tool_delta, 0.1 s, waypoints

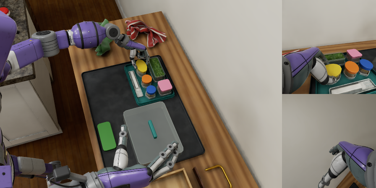R 35 519 208, 37 13 92, 93 -7 -37, 96, tips 15 -12 123, 21 106 124, 4 106 125, -13 107 122. L 39 977 779, 22 85 -48, -92 2 -39, 29, tips 17 -16 124, 14 -74 125, 7 -45 63, -11 -43 56. Base. Camera 1897, 3 85 53, 100 -4 0

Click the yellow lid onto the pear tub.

R500500501501500500500 L493502510500500500486t501467491i506532490m500500501r500500500 B500500500
